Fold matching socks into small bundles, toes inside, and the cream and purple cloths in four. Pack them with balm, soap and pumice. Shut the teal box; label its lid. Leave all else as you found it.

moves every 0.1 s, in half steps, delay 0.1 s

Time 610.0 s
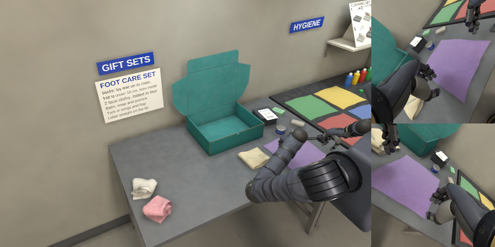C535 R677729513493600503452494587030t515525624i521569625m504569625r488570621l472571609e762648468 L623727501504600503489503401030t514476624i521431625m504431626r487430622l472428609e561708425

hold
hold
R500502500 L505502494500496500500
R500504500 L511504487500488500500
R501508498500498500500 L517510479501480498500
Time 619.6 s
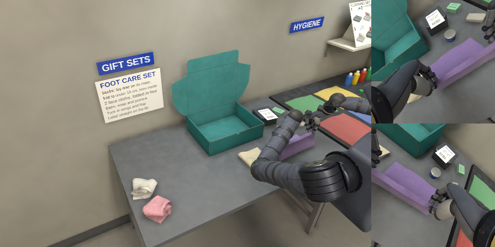C535 R664723539502596473450525583002t516541622i522559624m504558624r488556621l472558609e743669485 L619723515521596483538476411000t517457622i521442625m504444624r487448622l472446609e568696442

R487514527495500497500 L486514524495498497500e498482513
R487518527495502496500 L486518524494500499500e492476516
R488518525495502496500 L486520524494500499500e495478515
R488518525495500496500r500499500 L486520524495500497500e497480512
R490520526496500498500 L487520522495500497500e496476513
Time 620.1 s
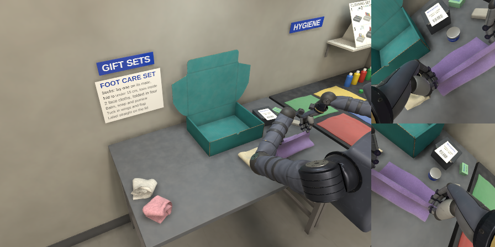C535 R661728546505594467452531582002t516541623i522559624m504558624r488556621l472558609e733673490 L616728522523595477538469413000t517457622i521443625m504444624r487448622l472446609e568690446

R490520524496500498500 L488520521495498497500e495474515
R489520522495500496500 L489522519495498497500e497476514
R489522522495502496500 L488524521496500498500e500476513
R490524520 L489524519496500498500e502476514
R491522518496500498500 L489524517496500498500e505478513
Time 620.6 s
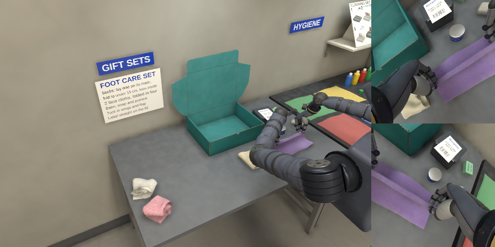C535 R657734552507593463453536581002t515541623i522559624m504558624r488555621l472558609e724675494 L613733528526593472538464415000t517457622i521443625m504444624r487448622l472446609e568684450

R494522517496500498500 L490524515496500498500e508484511
R493520514497500496500 L491524513496500498500e511488510
R494520513 L493522510e511492510
R497518512498500499500 L494520508497500501500e511492505
R496516507498500499500 L495516506497500501500e513492506
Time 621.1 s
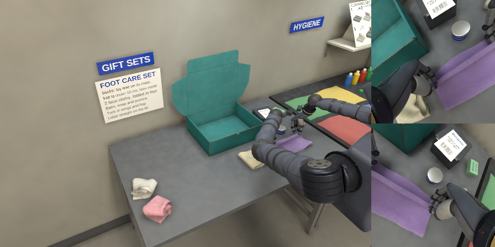C535 R656740556509591460454539580002t515541623i522559624m504558624r488555621l472558609e716677497 L611740532527591469537460416000t517457622i521443625m504444624r487448622l472446609e570679453

R496512507 L495514506498500499500e509492504
R496510507498500499500 L494512504e504492506
R500508504 L496510503e505494504
R501504503 L497506501
hold
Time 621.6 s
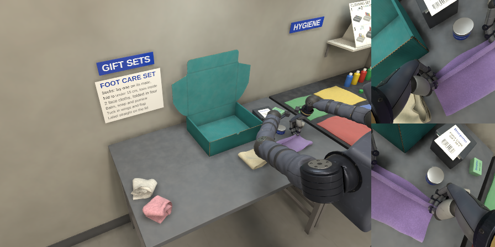C535 R655743558510590458454541579002t515541623i522559624m504558624r488555621l472558609e712678497 L610742533528591468537459417000t517457622i521443625m504444624r487448622l472446609e573677455

hold
hold
R500498500504500502500 L497502501502500501500t500488495m500503499
R499498502505500503500i499492498 L497502501505500503500t500489496i499509497e488496501
R499498502507500504500t501512495i499493498 L497500501506500505500t500493498i499507498m500502500r500498500l500499500e486494497
R499498502507502504500t501511496m500498500 L496500500506500505500t499503501i500501500m500497501r500494500l500494500e487496498
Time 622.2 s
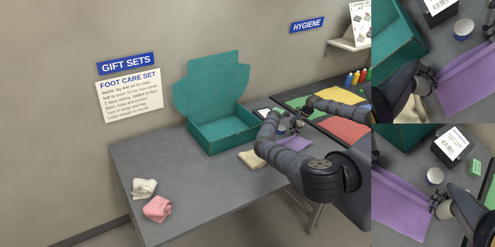C535 R655743558509591460454539580002t515541623i522559624m504558624r488555621l472558609e713678497 L610743534527591470537461416000t516457622i521443625m504444624r487448622l472446609e572676455

R502500501505502503500t501507498i499495499m500499501r500502500l500501500 L497502501507500504500t499509502i500497500m500495501r500491500l500493500e487498498
R502500501507500504500t500497500i499501500m500503501r500506500l500505500 L497500501507500504500t499510502m500495501l500493500
R499498502507500504500t500491502i500504501m500505501r500508500l500507500 L500500500505500503500t499511501i500494500m500495500r500494500l500494500
R497498501506500505500t500490501 L500500500505500503500t499505500i500497500m500497500
R497500501506500505500t500489501i500506500m500505500r500505500l500506500 L499500502507500504500t500504500i500496500m500496500r500496500l500495500
